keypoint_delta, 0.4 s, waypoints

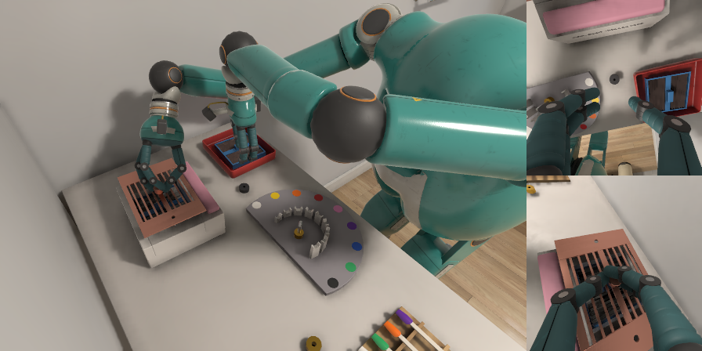R -214 503 488, -4 70 -72, -95 -25 -19, 2, tips 0 -14 145, 12 -6 142, -12 14 146. L -38 488 594, 0 100 0, -34 0 94, 40, tips 0 29 146, 12 -28 146, -12 -28 146. Base. Camera 629, 1 69 72, 100 -2 0

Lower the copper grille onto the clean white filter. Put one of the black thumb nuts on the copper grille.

R500506499496498500504500502t500513495i500498499m500482492 L500500500499500504502500496t500500500i500500500m500500500 B500500500
